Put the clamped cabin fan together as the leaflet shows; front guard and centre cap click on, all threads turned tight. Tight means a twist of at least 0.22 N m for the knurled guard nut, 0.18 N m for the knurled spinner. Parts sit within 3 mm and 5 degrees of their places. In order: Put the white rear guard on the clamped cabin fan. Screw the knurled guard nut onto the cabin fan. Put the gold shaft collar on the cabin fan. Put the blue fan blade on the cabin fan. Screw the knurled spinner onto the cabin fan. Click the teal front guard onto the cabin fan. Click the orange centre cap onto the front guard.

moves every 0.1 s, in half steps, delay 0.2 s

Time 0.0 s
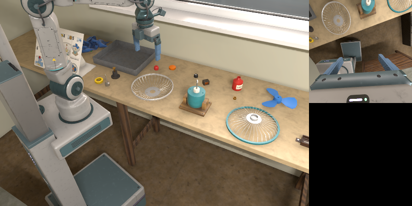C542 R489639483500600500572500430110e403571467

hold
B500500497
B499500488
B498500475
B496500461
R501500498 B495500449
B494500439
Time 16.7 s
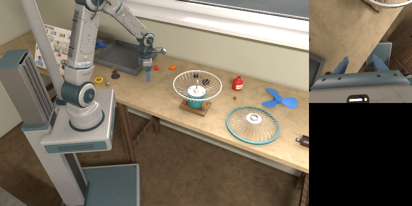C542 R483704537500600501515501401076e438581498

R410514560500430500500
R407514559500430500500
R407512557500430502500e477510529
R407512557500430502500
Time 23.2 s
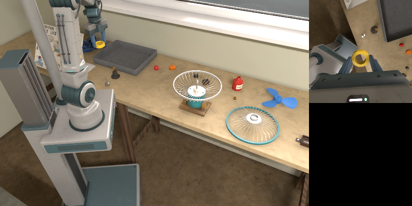C542 R423664559500600500570500572053e420573480

R577450422498492500500
R582452427498490500500
R586456430500490500500
R594460437500492498500
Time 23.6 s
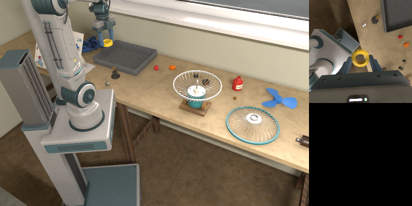C542 R440653541499600500565500576053e412571462

R596460441500492498500
R602464448498492498500
R605468453500492500500
R609472461500492500500
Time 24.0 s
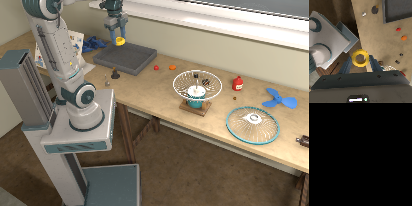C542 R456646530500600500560500580053e410571458

R612474466500490498500
R615478474500490498500
R616484478500492500500
R617488483500492500500
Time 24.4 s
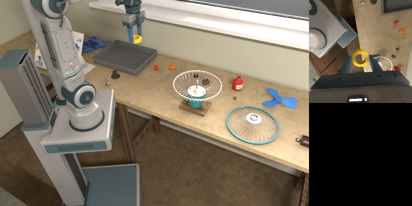C542 R478640522500600500555500584053e414571461

R618490489500492498500
R619492495500492498500
R620494497500492498500e578522556
R620496497500492500500e580528556
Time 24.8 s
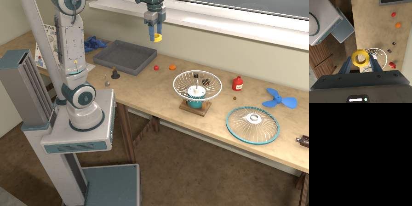C542 R501637519500600500550500587053e426572470

R616500500500492500500
R613518496500492500500
R609540497502492498500
R595566498502492498500
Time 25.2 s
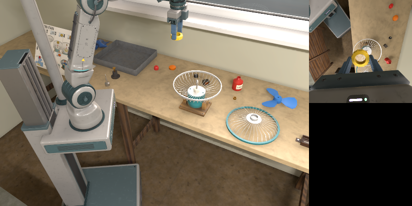C542 R525637518499600499545501589053e444578481

R577584499502494498500
R557600499500494500500
R542608498500494500500
R528614499500494500500e532528518
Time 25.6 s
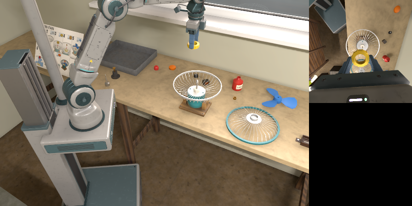C542 R543650517500600500541500591053e460586487

R520616500502494498500e528526517
R513616502502494498500e525526515
R506614499
R502598500500498500500
